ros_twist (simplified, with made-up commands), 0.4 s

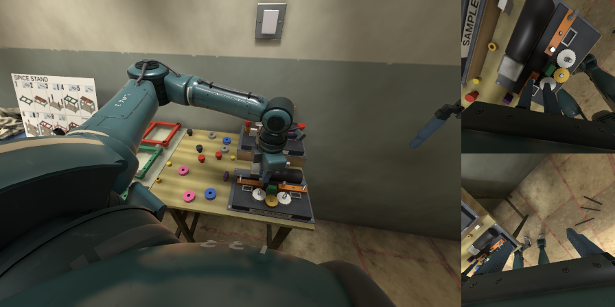R 546 -194 263, 0 0 -100, 0 -100 0, 110. L 395 135 104, 1 0 -100, -73 -68 0, 21. Base. Camera 96 48 481, 59 42 -69, 58 -81 0

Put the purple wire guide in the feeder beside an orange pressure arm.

right_twist: {linear: {x: 0.000, y: 0.000, z: 0.000}, angular: {x: 0.00, y: 0.00, z: 0.00}}
right_gripper: {position: 0.110}
left_twist: {linear: {x: -0.012, y: 0.085, z: 0.009}, angular: {x: -0.01, y: -0.01, z: 0.68}}
left_gripper: {position: 0.025}
cmd_vel: {linear: {x: 0.000, y: 0.000}, angular: {z: 0.000}}
